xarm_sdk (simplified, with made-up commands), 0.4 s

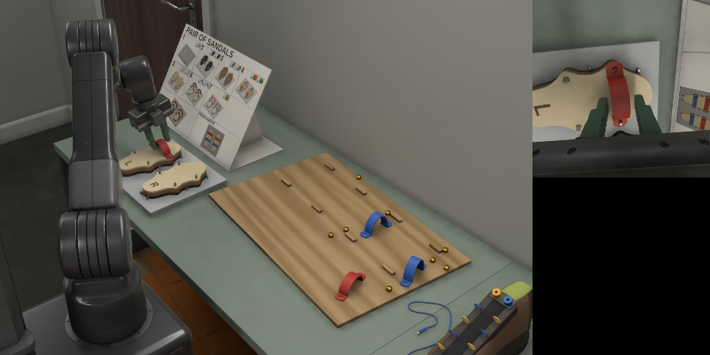R 494 554 71, 20 0 -98, 98 2 20, 34. Base. Camera -298 -968 1071, 50 66 -55, 79 -61 -1
arm.set_servo_cartesian([494.3, 553.8, 71.1, 168.5, 0.0, 91.2])
arm.set_gripper_position(260)
base.move(0.0, 0.0, 0.0)

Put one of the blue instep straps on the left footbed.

arm.set_servo_cartesian([504.8, 527.9, 122.0, 168.9, -0.4, 90.2])
base.move(-0.1, 0.2, 0.0)
